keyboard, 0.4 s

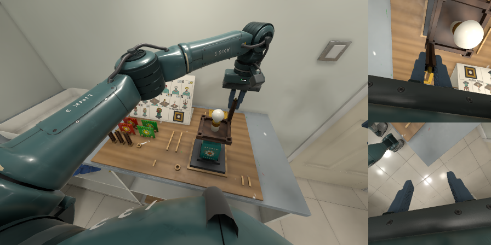R 425 202 184, -1 100 0, 64 0 77, 63. L 184 263 378, 1 100 0, -97 1 25, 15. Base. Head 12 43. Camera 566, 0 68 73, 100 0 0

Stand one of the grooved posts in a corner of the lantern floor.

L> f9 x15
